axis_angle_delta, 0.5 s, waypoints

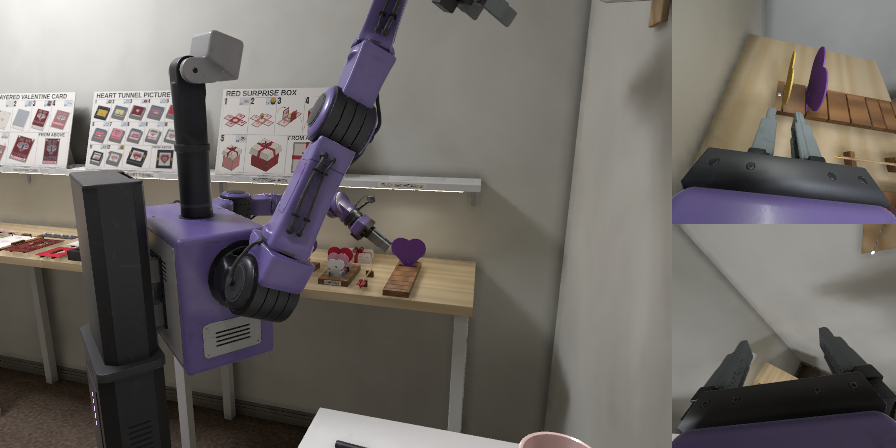R 547 -277 673, 89 -11 -44, -25 -93 -27, 94. L 737 234 69, 50 -63 -59, -78 -62 0, 24. Base. Camera -241 -913 496, 55 80 -23, 83 -56 0

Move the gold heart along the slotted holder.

right position: 0.0 0.0 0.0
left position: 4.9 -6.1 -0.4; rotation: -0.34 -0.89 0.30 0.6
base: 0.0 0.0 0.0
